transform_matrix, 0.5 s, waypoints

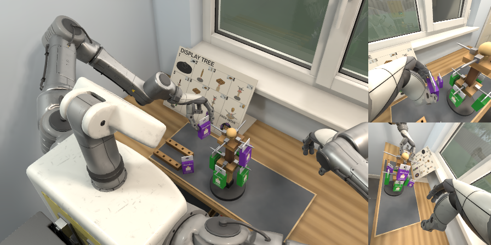R 568 -243 353, 0 0 -100, 64 77 0, 60, tips 12 12 134, 26 89 136, 7 89 136, -11 43 71. L 577 173 242, -12 -46 -88, -97 25 0, 40, tips 14 -21 134, 26 -77 135, 7 -77 135, -11 -46 60. Base. Camera -141 -380 1192, 51 47 -72, 63 -77 -5
right matrix: -0.767 0.642 0.002 0.568 0.642 0.767 -0.004 -0.243 -0.004 -0.002 -1.000 0.353; gripper: 0.060; thumb: 0.012 0.012 0.134; index: 0.026 0.089 0.136; middle: 0.007 0.089 0.136; ring: -0.011 0.043 0.071
left matrix: -0.219 -0.969 -0.115 0.577 -0.852 0.247 -0.461 0.173 0.475 -0.003 -0.880 0.242; gripper: 0.040; thumb: 0.014 -0.021 0.134; index: 0.026 -0.077 0.135; middle: 0.007 -0.077 0.135; ring: -0.011 -0.046 0.060
base: 0.000 0.000 0.000

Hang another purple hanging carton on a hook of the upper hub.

right matrix: -0.767 0.642 0.003 0.568 0.642 0.767 -0.004 -0.244 -0.005 -0.001 -1.000 0.353; gripper: 0.061; middle: 0.007 0.088 0.136
left matrix: -0.021 -1.000 -0.014 0.542 -0.882 0.026 -0.470 0.131 0.471 0.002 -0.882 0.292; gripper: 0.025; thumb: 0.014 -0.036 0.131; index: 0.025 -0.069 0.134; middle: 0.007 -0.068 0.132
